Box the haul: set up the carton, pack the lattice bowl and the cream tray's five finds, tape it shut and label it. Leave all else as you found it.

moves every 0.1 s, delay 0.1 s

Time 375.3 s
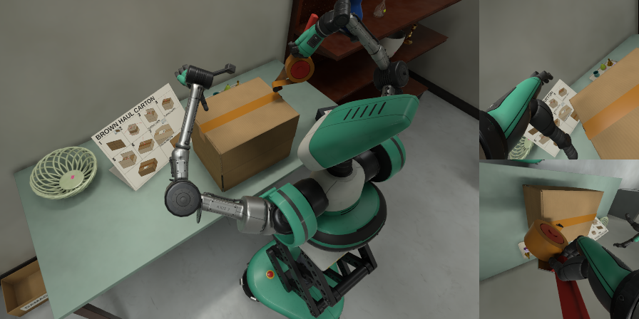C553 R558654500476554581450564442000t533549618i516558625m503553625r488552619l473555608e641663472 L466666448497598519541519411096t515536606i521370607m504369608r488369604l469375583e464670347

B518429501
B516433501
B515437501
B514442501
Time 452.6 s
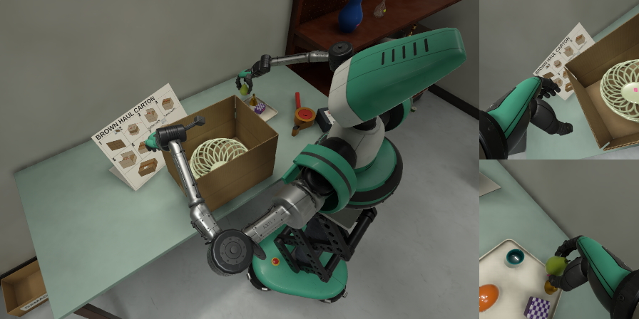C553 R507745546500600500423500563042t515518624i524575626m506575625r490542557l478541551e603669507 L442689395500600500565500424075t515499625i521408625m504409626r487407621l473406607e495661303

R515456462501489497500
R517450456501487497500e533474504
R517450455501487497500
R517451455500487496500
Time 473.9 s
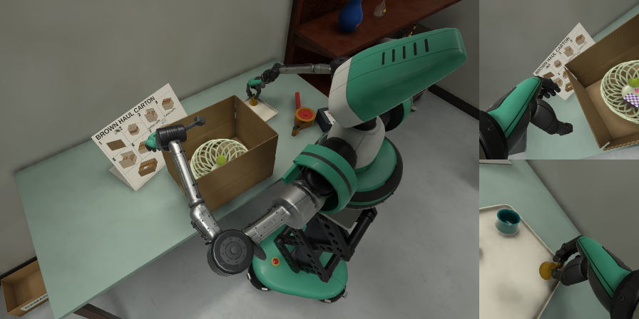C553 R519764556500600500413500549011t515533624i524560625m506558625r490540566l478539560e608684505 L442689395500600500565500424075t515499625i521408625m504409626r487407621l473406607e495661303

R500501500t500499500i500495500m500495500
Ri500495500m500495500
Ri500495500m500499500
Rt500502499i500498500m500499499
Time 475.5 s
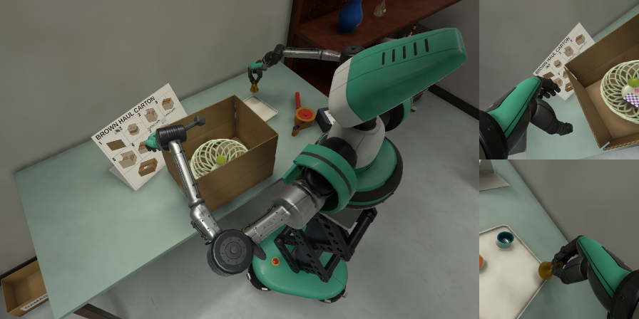C553 R519739556500600500413500549000t515538624i524552625m506548624r490541558l479541553e615673509 L442689395500600500565500424075t515499625i521408625m504409626r487407621l473406607e495661303

Rt501515495i497490496m499494497r500501498l500501499
hold
R501499500
Rt502515494i498491496m500495497r500501499l500500499
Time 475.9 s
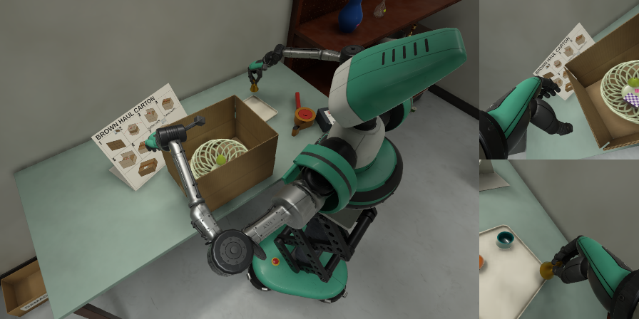C553 R520739556500600500413500549000t515539624i524553625m505546623r490542556l478542552e615673509 L442689395500600500565500424075t515499625i521408625m504409626r487407621l473406607e495661303

R501499500
hold
hold
R502482481500494499500
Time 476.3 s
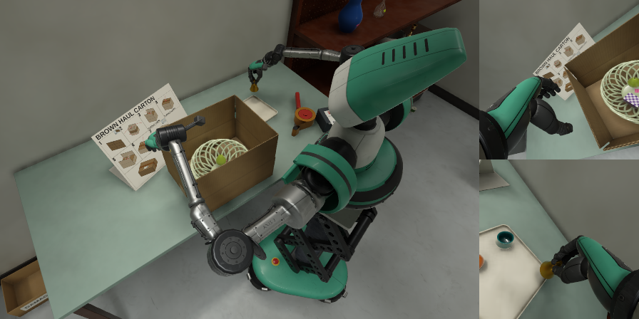C553 R520739556500600500413500549000t516539623i525552625m506546623r490543556l478542551e615673509 L442689395500600500565500424075t515499625i521408625m504409626r487407621l473406607e495661303

R503464462500488497500
R504452450501484497500
R505452449500484497500
R504453450500484497500
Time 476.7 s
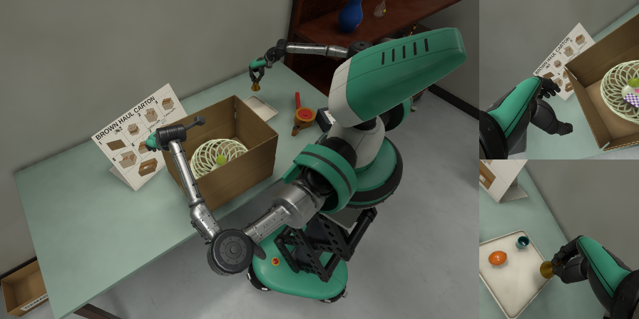C553 R521726542503600501406502535000t516540623i525553625m506546623r490543556l478542551e622669509 L442689395500600500565500424075t515499625i521408625m504409626r487407621l473406607e495661303

R504454450499484496500e509483500
R504454450499484496500
R504454450500484496500
R502454449500484497500
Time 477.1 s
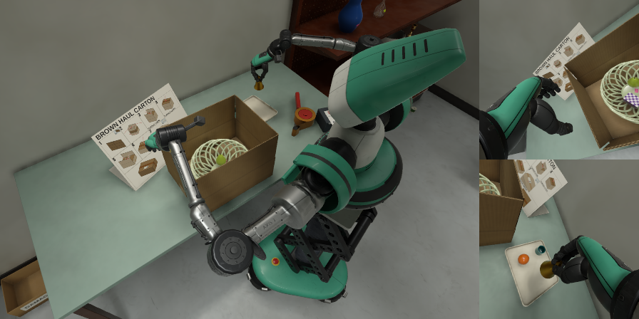C553 R523709523507600502401506515000t516540623i525553625m506546623r490543556l478542551e627663509 L442689395500600500565500424075t515499625i521408625m504409626r487407621l473406607e495661303

R501458449500484496500
R496463448499485496500
R490469447499485496500e477486500
R483477446499485497500e471486500
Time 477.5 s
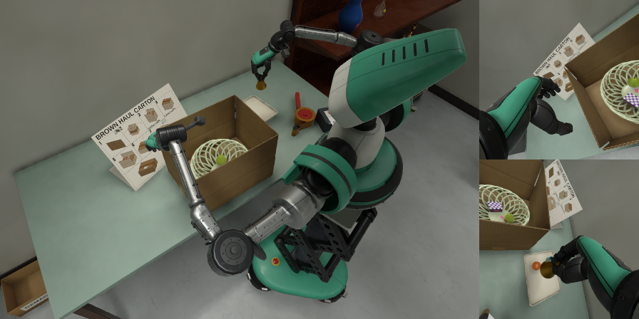C553 R523693503510599504401511494000t516540623i525553625m506546623r490543556l478542551e625658509 L442688395500600500565500424075t515499625i521408625m504409626r487407621l473406607e495661303

R477483445500486497500e464486497
R471491444500486497500e457490495
R467495443500487497500e450491491
R465498443500487498500e450493488
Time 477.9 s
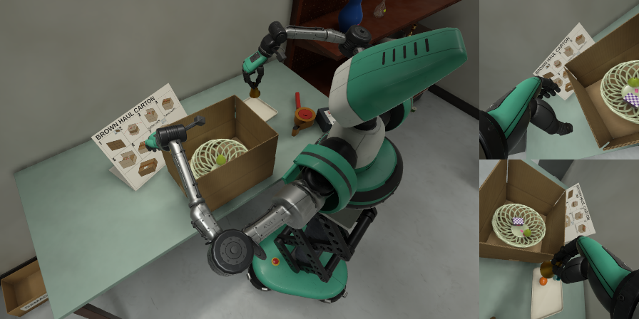C553 R513687481513599507404515475000t516540623i525553625m506546623r490543556l478542551e611653508 L442689395500600500565500424075t515499625i521408625m504409626r487407621l473406607e495661303

R465498442500487498500e448493483
R465498443500487498500e449494479
R466500443500487498500e449494474
R467501445500488498500
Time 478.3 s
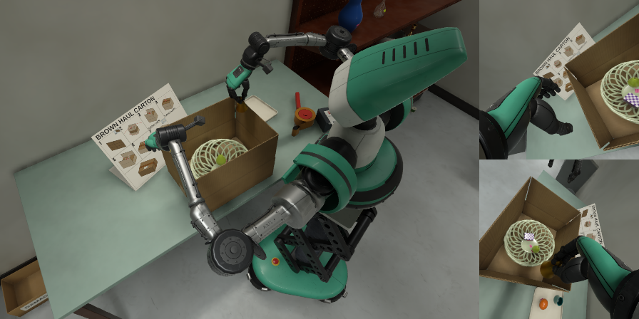C553 R499687459516598509411518458000t516540623i525553625m506546623r490543556l478542551e590650501 L442689395500600500565500424075t515499625i521408625m504409626r487407621l473406607e495660303

R468504448500489498500
R473514457499491499500
R479526468499493500500
R487540481500496500500e485515489
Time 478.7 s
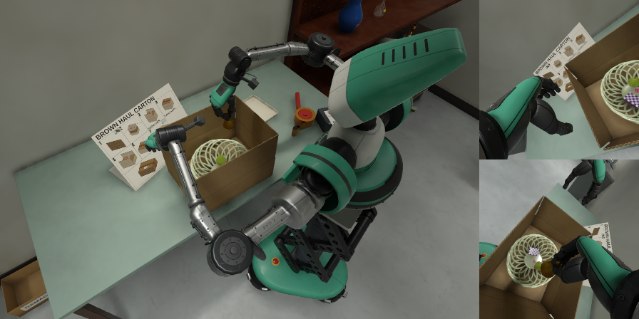C553 R487690439517598512419521446000t516540623i525552625m506546623r490543556l478542551e572650489 L441689394500600500565500424075t515499625i521408625m504409626r487407621l473406607e495661303

R492549490500498500500
R495557497
R497560498
R497561498e498527499
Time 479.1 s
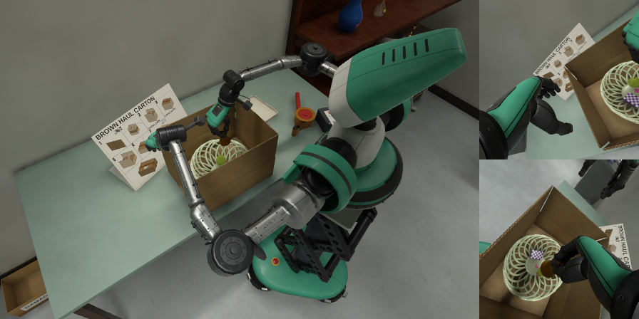C553 R484711435518598512420521443000t516540623i525552625m506546623r490543556l478542551e567658486 L442689395500600500565500424075t515499625i521408625m504409626r487407621l473406607e495661303

R497561498e497526497
R497560498e497526495
R498561499e498529494
R497559499e497529491
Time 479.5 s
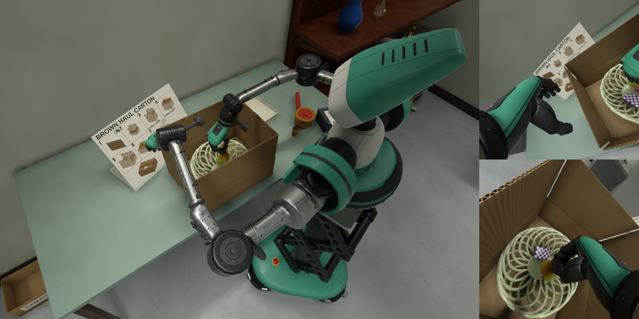C553 R483738434518598512420521443000t516541623i525552625m506545623r490543556l478542551e565672483 L442689395500600500565500424075t515499625i521408625m504409626r487407621l473406607e495661303

R498557499e497528489
R499545499e497523490
R499530500t500513495i497492497m500496498e499515493
R500515500t500506498i498498499m500503500r500499502l500499501
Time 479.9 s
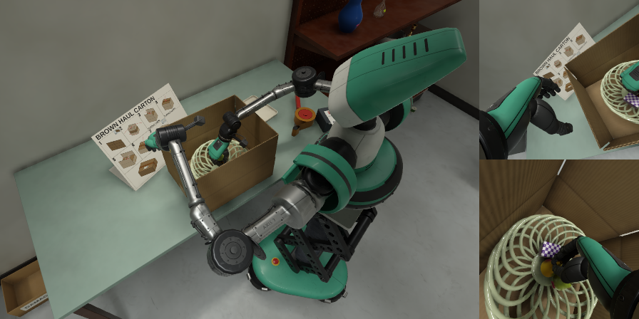C553 R482756434518598512420521443000t517541623i525552625m506545623r490543556l478542551e564680480 L442689395500600500565500424075t515499625i521408625m504409626r487407621l473406607e495661303

R500503500t499494501i499509501m501514502r500498507l501498505
R501500500t498485501i500514501m501523503r500498506l500499506
Rt498483501i501514500m501521503l501499507
R500500500t499489501i500512499m501520502r500500502
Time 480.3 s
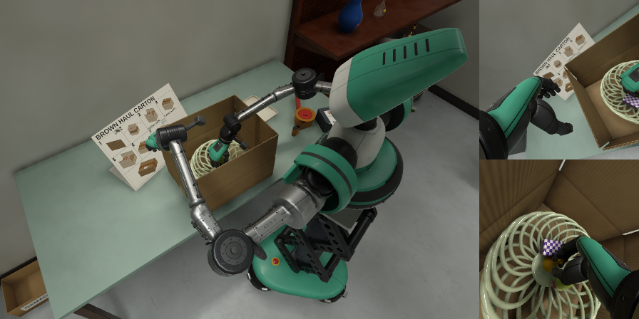C553 R482757434517598512420520443020t515529624i525565626m506562624r490541562l478540557e564681479 L442689395500600500565500424075t515499625i521408625m504409626r487407621l473406607e495661303

Ri499509499m500514501r500500502
Ri498507499m501511501r500500502
Ri497504500m501507501r500500502
Ri497501501m501505502r500500502
